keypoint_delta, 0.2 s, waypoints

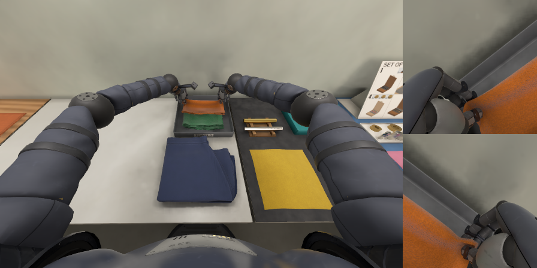R 114 503 644, -6 100 4, -8 -5 100, 0, tips 14 43 122, 22 59 126, 3 58 125, -13 51 122, -27 54 109. L -101 504 640, 5 100 4, -8 5 -100, 0, tips 22 -44 123, 25 -61 128, 4 -53 125, -12 -48 122, -28 -50 109. Base. Head 0 52. Camera 569, 0 78 62, 100 0 0

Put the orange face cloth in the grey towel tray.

R500501500499500510500500501t505529484i498480491m501490495r500500500l500500500 L499501501502500505502499505t499470483i494526489m501509495r500500500l500500500 B500500500
